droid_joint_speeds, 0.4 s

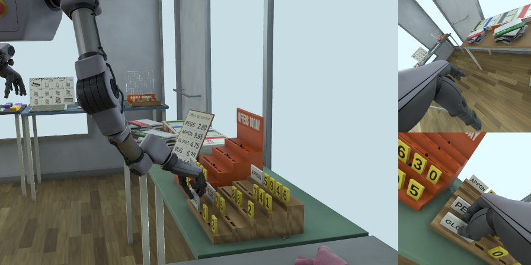R joints -33 20 78 -50 -40 114, 204 -509 64, 9 -17 -98, 47 -86 19, 5, tips 15 35 125, 21 54 126, 5 55 126, -11 40 66, -27 38 59. L joints 24 24 90 24 -77 0, 593 425 346, 0 0 -100, -100 0 0, 96, tips 15 12 123, 26 -105 124, 5 -106 125, -16 -106 122, -40 -102 103. Torso joints 715. Base. Camera -1168 -868 547, 95 24 -19, 24 -97 -2

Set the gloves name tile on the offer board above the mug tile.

[-0.04, 0.05, 0.41, 0.29, -0.27, -0.35, 1.00, 0.015, 0.085, -0.055, -0.004, -0.047, -0.026, 0.000, -0.040, -0.025, 0.000, 0.000, -0.011, 0.001, 0.000, -0.008, 0.00, 0.00, 0.00, 0.00, 0.00, 0.00, 0.00, 0.000, 0.000, 0.000, 0.000, 0.000, 0.000, 0.000, 0.000, 0.000, 0.000, 0.000, 0.000, 0.000, 0.000, 0.000, 0.000, 0.000, 0.000, 0.000]
